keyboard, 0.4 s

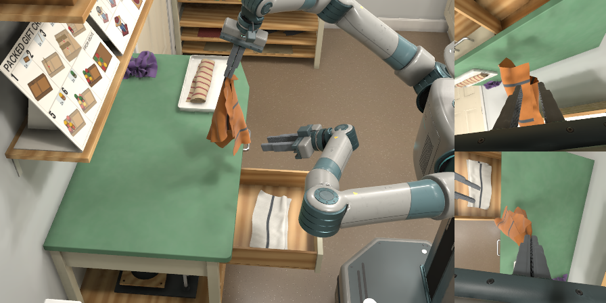R -10 966 1369, -31 95 5, -94 -32 15, 2. L 112 1173 1273, -81 42 40, -48 -10 -87, 33. Base. Camera 2195, -1 69 73, 100 2 0

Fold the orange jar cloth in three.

R> d3 r8 w3 k3 e5 l2 z2 L> a1 r7 w12 i5 q1 j1
